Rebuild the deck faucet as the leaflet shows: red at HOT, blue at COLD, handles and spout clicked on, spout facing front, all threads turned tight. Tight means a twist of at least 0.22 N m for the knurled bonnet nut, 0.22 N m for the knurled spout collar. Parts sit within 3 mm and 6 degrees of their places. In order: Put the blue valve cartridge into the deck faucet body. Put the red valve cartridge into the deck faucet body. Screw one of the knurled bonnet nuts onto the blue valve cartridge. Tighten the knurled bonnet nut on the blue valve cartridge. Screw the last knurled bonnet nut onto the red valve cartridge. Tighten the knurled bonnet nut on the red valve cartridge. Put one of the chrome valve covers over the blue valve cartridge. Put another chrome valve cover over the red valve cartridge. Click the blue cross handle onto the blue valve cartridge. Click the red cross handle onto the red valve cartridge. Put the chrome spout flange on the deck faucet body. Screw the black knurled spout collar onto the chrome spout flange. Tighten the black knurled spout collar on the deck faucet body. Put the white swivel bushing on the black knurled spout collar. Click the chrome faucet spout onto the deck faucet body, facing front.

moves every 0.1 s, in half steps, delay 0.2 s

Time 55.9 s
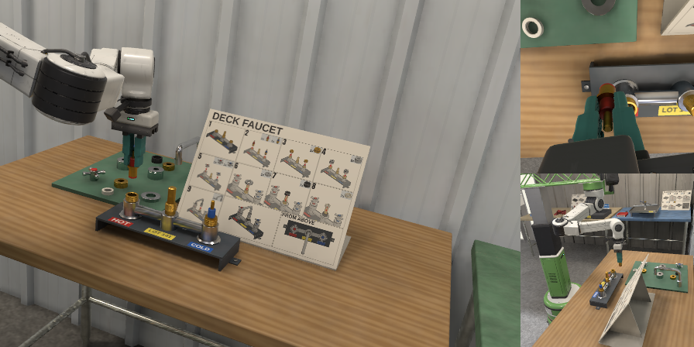C521 R441615537501600501598500480016e430553451

R504520480
R501514494
hold
R500500500
hold
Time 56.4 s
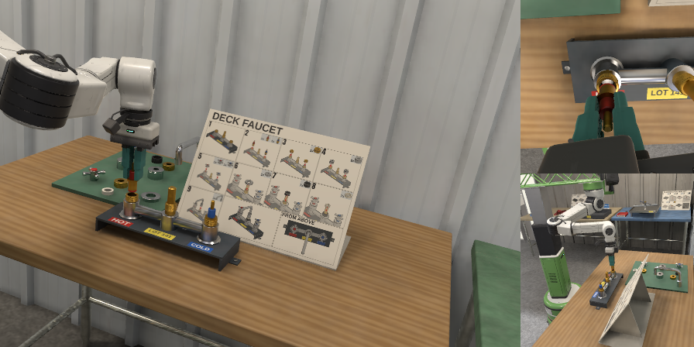C521 R443619527500600501598500480016e423553443

hold
R500502500
R500504500
R500506500
R500510500
R498512500
R498510500
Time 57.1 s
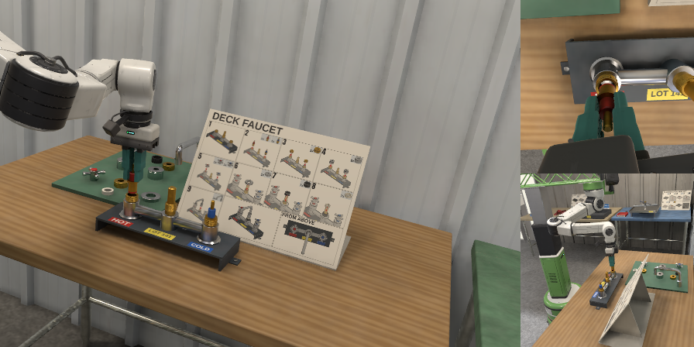C521 R443620527501600501598500480016e423554443

R500510498
R500510500
R500510500
R500510500
R500512500
